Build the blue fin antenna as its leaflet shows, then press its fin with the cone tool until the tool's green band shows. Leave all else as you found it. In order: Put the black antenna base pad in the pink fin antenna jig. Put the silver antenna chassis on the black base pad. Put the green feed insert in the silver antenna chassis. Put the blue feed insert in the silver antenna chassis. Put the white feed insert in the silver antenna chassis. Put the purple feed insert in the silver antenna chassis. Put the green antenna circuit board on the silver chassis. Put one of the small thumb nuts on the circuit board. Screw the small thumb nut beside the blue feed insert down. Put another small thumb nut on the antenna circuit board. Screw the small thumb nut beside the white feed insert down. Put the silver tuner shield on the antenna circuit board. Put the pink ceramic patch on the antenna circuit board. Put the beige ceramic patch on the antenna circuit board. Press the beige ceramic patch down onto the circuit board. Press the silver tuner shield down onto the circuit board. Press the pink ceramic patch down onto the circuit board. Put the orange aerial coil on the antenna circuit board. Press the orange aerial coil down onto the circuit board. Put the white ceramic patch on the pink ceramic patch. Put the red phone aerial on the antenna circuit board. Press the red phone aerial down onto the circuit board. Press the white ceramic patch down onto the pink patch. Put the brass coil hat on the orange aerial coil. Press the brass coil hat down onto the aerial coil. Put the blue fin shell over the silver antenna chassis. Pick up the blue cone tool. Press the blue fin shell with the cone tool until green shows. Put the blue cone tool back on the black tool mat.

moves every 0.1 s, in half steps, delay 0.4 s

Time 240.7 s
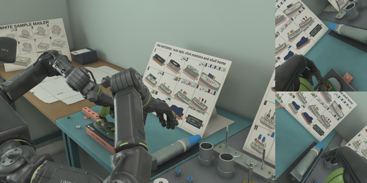C524 R503623457501600501569499573096t515488623i521606624m504606625r487607622l472604602e486609369 L471642501501600499407501463001t518466606i519444608m507455563r490457556l478458551e406598557

L500502503
L498502501
L497504500499500498500
L497504500
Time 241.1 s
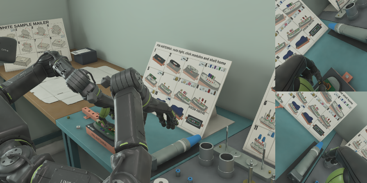C524 R503623457501600501569499573096t515488623i521606624m504606625r487607622l472604602e486609369 L471643501502600499407501463001t518466606i519444608m507455563r490457556l478458551e406599558

hold
L496498498
hold
L497498500
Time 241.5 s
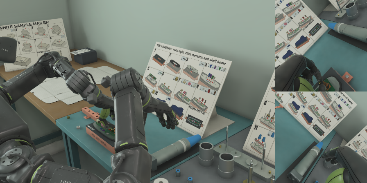C524 R503623457501600501569499573096t515488623i521606624m504606625r487607622l472604602e486609369 L471644501502600498407501462001t518466606i519444608m507455563r490457556l478458551e406600558

hold
Lt500497499i501504498
Lt500499500i500502500
Lt500501500i500499500
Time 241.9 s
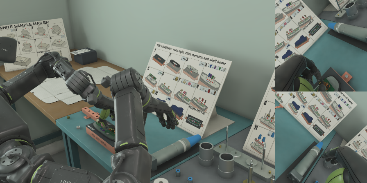C524 R503623457501600501569499573096t515488623i521606624m504606625r487607622l472604602e486609369 L471644501502600498407501463001t518466606i519444608m507455563r490457556l478458551e406600558

Lt500503500i499497500
Lt500505500i500495499
Lt500507501i499492499m500501505r500502504l500502504
Lt499503500m500501506r500501503l500501503
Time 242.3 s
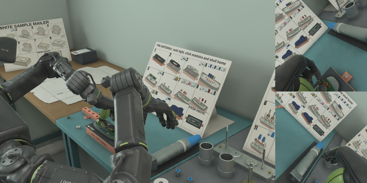C524 R503623457501600501569499573096t515488623i521606624m504606625r487607622l472604602e486609369 L471644501502600498407501463002t518466606i519443609m507455563r490457556l478458551e406600558

Li499497500m500500507r500502507l501502506
L497494500t500498499m500500506r500501504l501501503
L498480501m500500505l500500502
L498466501t500499500r500500502l500500502
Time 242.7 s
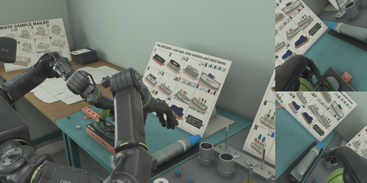C524 R503623457501600501569499573096t515488623i521606624m504606625r487607622l472604602e486609369 L471645501502600498407501463012t518473607i518436608m507456567r490458558l478460553e406600558

L498474501m500500502r500500502
hold
Lr500500502l500500502
hold
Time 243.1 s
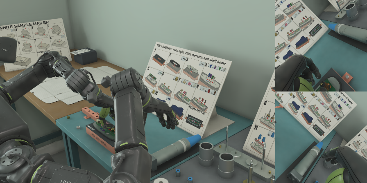C524 R503623457501600501569499573096t515488623i521606624m504606625r487607622l472604602e486609369 L471641501502600498407501463010t517471606i517435608m507456573r490459563l478460556e406598558

L497496500499496498500t500495500i500505500r500501502
L496496498500482500500l501500501
L494498499502468503500i500505500e520476470
L496502498502466503500i500505500
L496504498503472500500t500499500i501505500
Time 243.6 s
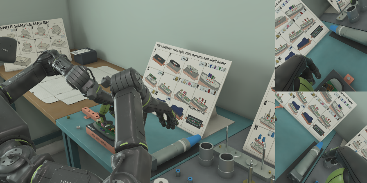C524 R503623457501600501569499573096t515488623i521606624m504606625r487607622l472604602e486609369 L471640501502600498408501462009t517470606i518436608m507456574r490459566l478461559e406598557

L494512499501484502500t500499500i501505500
L496518501t500498500i501505500
L498522501t500497500i500505500
L497522500500500500500t500497500
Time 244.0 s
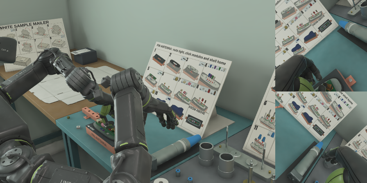C524 R503623457501600501569499573096t515488623i521606624m504606625r487607622l472604602e486609369 L471640500501600500419501442001t517466606i518442608m507456574r490460566l479461560e410594552

Lt501499499i500501499r500500499
L496520501t501497499i501503499m500500498r500500498l500500498
Lm500500497r500500497
Li500503500r500500497l500500497
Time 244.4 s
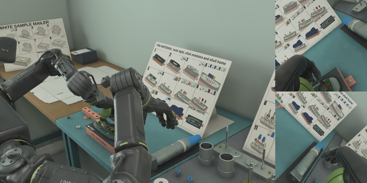C524 R503623457501600501569499573096t515488623i521606624m504606625r487607622l472604602e486609369 L471643501502600500420501440000t517465606i519447607m507456574r490460566l479461560e411595552

L496512501t500498500i500502500
L494492502500498503500t500499500i500501500m500500501r500500501l500500501
L486470508501492502500t500501500i500499500m500500502
L471464521500486500500t500504500i500497499r500500502e479468505
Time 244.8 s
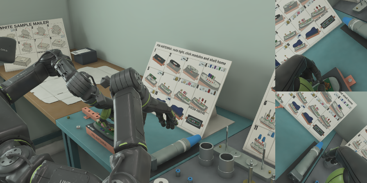C524 R503623457501600501569499573096t515488623i521606624m504606625r487607622l472604602e486609369 L471643501502600500420501439000t517464605i520446606m507456571r490460564l479461558e411596552

L454476536500478500500t500511500i499488500e462456515
L439494549500468500500t500510502i498487501m500500501r500500501l500500501e457460519
L430506556500458500500e450456516
L426516561501452502500i499495501e447450512
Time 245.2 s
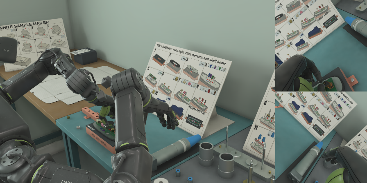C524 R503623457501600501569499573096t515488623i521606624m504606625r487607622l472604602e486609369 L468639503501600500424500435000t517465605i519445606m507456573r490460565l479461559e408592552

L424522563501448502500e448450506
L424524563498446501500e451462508
L424526563498446501500m499500501e454470509
L426530561501448502500e457478509
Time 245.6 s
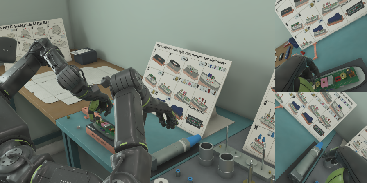C524 R503623457501600501569499573096t515488623i521606624m504606625r487607622l472604602e486609369 L454640514501600500446500416015t517475606i517433607m507456574r490460566l478461559e398583556

L431536558501452502500e465496516
L442542550500460503500
L455546537498470501500
L474544522500482500500
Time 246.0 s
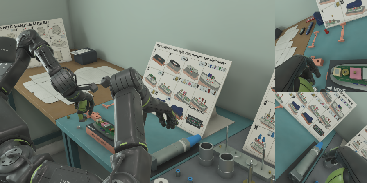C524 R503623457501600501569499573096t515488623i521606624m504606625r487607622l472604602e486609369 L438646527501600500482500402016t517475607i518432607m506456574r490460566l478461559e387576558

L490536507500490500500
L497520500
hold
hold
